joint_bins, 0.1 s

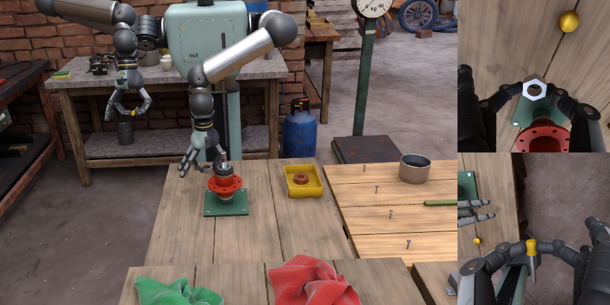R joints 137 55 -120 139 -74 8 -99, 436 -246 1040, 28 0 -96, -1 -100 -1, 8, tips 0 -17 130, 23 78 145, 0 9 130, -23 78 145. L joints 102 5 -116 96 -64 9 105, 481 -13 856, 0 0 -100, -25 97 0, 26, tips 0 23 145, 23 -89 140, 0 -20 146, -23 -89 140. Torso joints 710. Base. Camera 1661 84 1544, -88 -2 -47, 1 100 -5

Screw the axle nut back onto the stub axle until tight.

128 128 128 128 128 128 128 0 128 128 128 128 128 128 128 128 128 128 128 128 134 132 133 125 121 136 139 22 128 128 128 128 128 128 128 128 128 128 128 128 129 128 128 128
